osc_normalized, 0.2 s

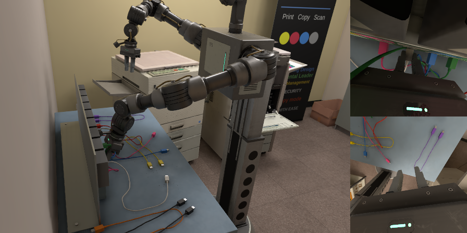R 480 -319 352, 8 4 -100, 50 -87 0, 32. L 692 93 62, 42 0 -91, 1 -100 0, 17. Base. Camera 826 1155 789, -36 -83 -43, -93 37 6

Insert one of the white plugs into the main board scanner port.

[0.000, 0.000, 0.000, 0.000, 0.000, 0.000, 0.42, 0.000, 0.000, 0.000, 0.000, 0.000, 0.000, 1.00, 0.000, 0.000, 0.000]
